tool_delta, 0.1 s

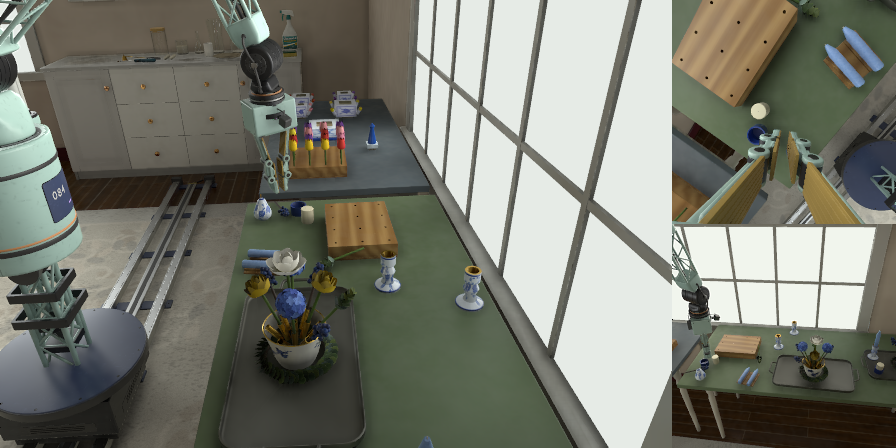R -175 558 1272, 3 100 8, -85 7 -51, 14. Base. Camera 689, -1 48 88, 100 3 0

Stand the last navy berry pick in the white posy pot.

R457484529496499513500 B500500500
